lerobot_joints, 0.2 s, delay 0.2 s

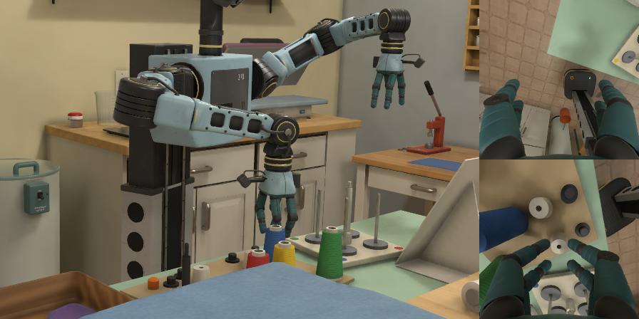R joints 91 71 -103 121 84 -80 -92, 399 -274 78, 0 0 -100, -79 62 0, 24, tips 19 -20 131, 19 20 131, -19 20 131, -19 -20 131. L joints 141 57 -123 98 117 -98 126, 449 299 316, 0 0 -100, 0 -100 0, 112, tips 19 66 131, 19 -66 131, -19 -66 131, -19 66 131. Torso joints 710. Base. Camera 1075 -1655 524, -48 86 -19, 87 49 3
{"right_j1.pos": 91.5, "right_j2.pos": 71.2, "right_j3.pos": -102.8, "right_j4.pos": 121.2, "right_j5.pos": 84.5, "right_j6.pos": -80.1, "right_j7.pos": -91.6, "right_grip.pos": 22, "right_thumb_x.pos": 18.8, "right_thumb_y.pos": -20.3, "right_thumb_z.pos": 130.8, "right_index_x.pos": 18.6, "right_index_y.pos": 20.1, "right_index_z.pos": 131.0, "right_middle_x.pos": -18.6, "right_middle_y.pos": 20.3, "right_middle_z.pos": 130.8, "right_ring_x.pos": -18.6, "right_ring_y.pos": -20.1, "right_ring_z.pos": 130.9, "left_j1.pos": 141.1, "left_j2.pos": 56.9, "left_j3.pos": -122.7, "left_j4.pos": 98.5, "left_j5.pos": 117.1, "left_j6.pos": -98.2, "left_j7.pos": 125.7, "left_grip.pos": 100, "left_thumb_x.pos": 18.6, "left_thumb_y.pos": 66.1, "left_thumb_z.pos": 131.0, "left_index_x.pos": 18.6, "left_index_y.pos": -66.1, "left_index_z.pos": 131.0, "left_middle_x.pos": -18.6, "left_middle_y.pos": -66.1, "left_middle_z.pos": 131.0, "left_ring_x.pos": -18.6, "left_ring_y.pos": 66.1, "left_ring_z.pos": 131.0, "t1.pos": 710.3, "forward.pos": 0.0, "left.pos": 0.0, "turn_left.pos": 0.0}

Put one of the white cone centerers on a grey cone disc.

{"right_j1.pos": 90.0, "right_j2.pos": 70.6, "right_j3.pos": -103.8, "right_j4.pos": 120.5, "right_j5.pos": 82.9, "right_j6.pos": -78.3, "right_j7.pos": -91.2, "right_grip.pos": 22, "right_thumb_x.pos": 18.8, "right_thumb_y.pos": -20.5, "right_thumb_z.pos": 130.9, "right_index_x.pos": 18.6, "right_index_y.pos": 20.4, "right_index_z.pos": 131.1, "right_middle_x.pos": -18.6, "right_middle_y.pos": 20.7, "right_middle_z.pos": 130.8, "right_ring_x.pos": -18.6, "right_ring_y.pos": -21.1, "right_ring_z.pos": 131.3, "left_j1.pos": 141.0, "left_j2.pos": 56.9, "left_j3.pos": -122.7, "left_j4.pos": 98.4, "left_j5.pos": 117.1, "left_j6.pos": -98.2, "left_j7.pos": 125.7, "left_grip.pos": 100, "left_thumb_x.pos": 18.6, "left_thumb_y.pos": 66.1, "left_thumb_z.pos": 131.0, "left_index_x.pos": 18.6, "left_index_y.pos": -66.1, "left_index_z.pos": 131.0, "left_middle_x.pos": -18.6, "left_middle_y.pos": -66.1, "left_middle_z.pos": 131.0, "left_ring_x.pos": -18.6, "left_ring_y.pos": 66.1, "left_ring_z.pos": 131.0, "t1.pos": 710.3, "forward.pos": 0.1, "left.pos": 0.2, "turn_left.pos": 0.0}
